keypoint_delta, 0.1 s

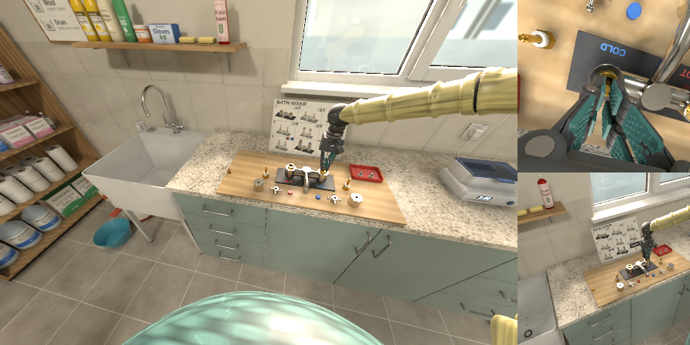R 303 498 616, 1 100 -1, -98 1 21, 8. Base. Camera 611, 0 66 75, 100 0 0

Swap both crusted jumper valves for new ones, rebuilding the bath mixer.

R500500500517501496483501503 B500500500
